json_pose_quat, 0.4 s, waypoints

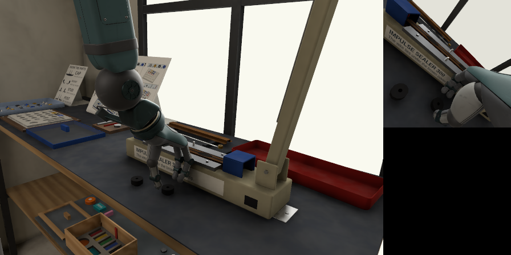R 31 -451 36, 0 0 -100, -9 -100 0, 37, tips 15 21 124, 24 73 125, 7 73 125. Base. Camera -354 -82 310, 63 -72 -28, -74 -67 3
{"arm": {"position": [0.031, -0.451, 0.036], "rotation": [0.000, -0.999, 0.046, 0.001], "gripper": 0.037, "thumb": [0.015, 0.021, 0.124], "index": [0.024, 0.073, 0.125], "middle": [0.007, 0.073, 0.125]}, "base": [0.000, 0.000, 0.000]}

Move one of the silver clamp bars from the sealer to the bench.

{"arm": {"position": [0.031, -0.451, 0.116], "rotation": [0.001, -0.999, 0.045, 0.000], "thumb": [0.015, 0.020, 0.124]}}
